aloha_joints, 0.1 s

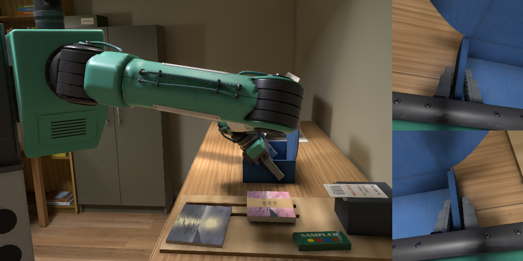R joints 79 48 -101 116 -143 90 -68, 596 -285 30, 51 -39 -77, -61 -80 0, 17. L joints 82 10 -101 76 56 -43 46, 730 -105 31, 52 -39 -76, -60 -80 0, 20. Torso joints 636. Base. Camera -117 -1064 392, 48 85 -21, 87 -50 -3
[1.429, 0.175, -1.769, 1.327, 0.983, -0.754, 0.804, 0.18, 1.372, 0.836, -1.758, 2.016, -2.500, 1.573, -1.182, 0.16, 0.636, 0.000, 0.000, 0.000]

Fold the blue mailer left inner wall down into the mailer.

[1.420, 0.189, -1.766, 1.346, 0.944, -0.739, 0.831, 0.30, 1.370, 0.830, -1.768, 2.021, -2.528, 1.582, -1.176, 0.29, 0.636, 0.000, 0.000, 0.000]
